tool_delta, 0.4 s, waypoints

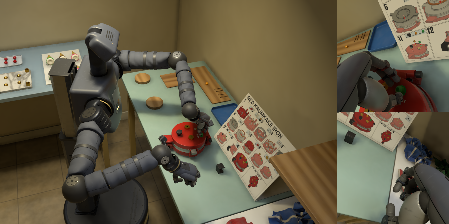R 111 1113 848, 0 100 1, 99 0 14, 12, tips 18 28 107, 17 66 108, 7 43 74, -10 40 66, -21 39 59. L 211 1188 1217, 0 100 0, -64 0 -77, 18, tips 15 -31 125, 24 -63 126, 6 -63 126, -10 -41 62, -22 -40 55. Base. Camera 1295, 2 66 75, 100 -4 0

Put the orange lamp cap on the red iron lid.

R501500500500500500501t500499500i501501500m500500499r500500500l500500499 L463440480499500501508t500504500i500496500m500496500r500500503l500500504 B500500500
